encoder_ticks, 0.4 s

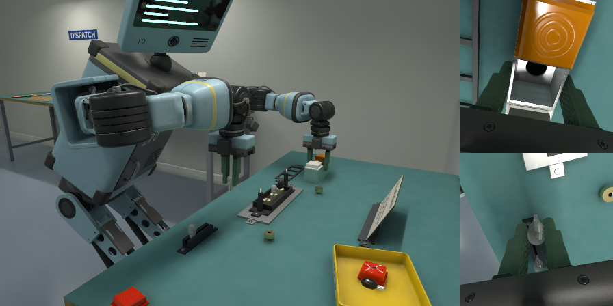R joints 131 50 -93 122 97 -91 -4, 432 -206 130, -1 -2 -100, 97 -24 0, 18. L joints 115 32 -86 68 84 -88 -68, 639 244 44, 1 0 -100, 97 -25 1, 50. Torso joints 338. Base. Camera 668 -997 442, -28 92 -28, 96 29 0
3535,2612,988,3437,3149,1011,2004,18,3352,2408,1074,2824,3002,1047,1273,50,338,0,0,2048

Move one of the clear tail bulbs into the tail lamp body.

3514,2400,1000,3243,3137,1016,2028,12,3355,2410,1075,2826,3002,1045,1274,47,336,0,0,2048
